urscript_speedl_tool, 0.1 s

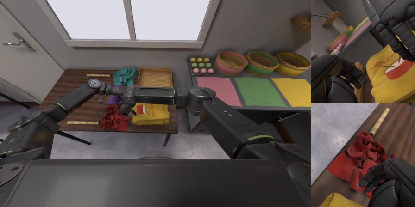R -150 577 277, 30 95 -2, -95 30 11, 45, tips 13 11 104, 17 68 105, 3 68 105, -10 68 102, -23 70 92. L -191 577 398, 35 94 5, -92 35 -15, 44, tips 13 -11 104, 18 -68 105, 4 -68 105, -11 -68 102, -23 -70 92. Base. Head 0 58. Camera 1460, 0 85 53, 100 0 0

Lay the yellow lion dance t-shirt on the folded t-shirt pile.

speedl(in_tool([0.000, 0.000, -0.013, -0.06, 0.03, 0.04]), a=5) # right
rq_move(114) # right
set_thumb([0.000, 0.000, 0.000]) # right
set_index([0.000, 0.000, 0.000]) # right
set_middle([0.000, 0.000, 0.000]) # right
set_ring([0.000, 0.000, 0.000]) # right
set_little([0.000, 0.000, 0.000]) # right
speedl(in_tool([0.001, -0.002, -0.009, -0.07, -0.01, -0.06]), a=5) # left
rq_move(116) # left
set_thumb([0.000, 0.000, 0.000]) # left
set_index([0.000, 0.000, 0.000]) # left
set_middle([0.000, 0.000, 0.000]) # left
set_ring([0.000, 0.000, 0.000]) # left
set_little([0.000, 0.000, 0.000]) # left
set_base([0.000, 0.000, 0.00])
set_head([0.00, 0.00])
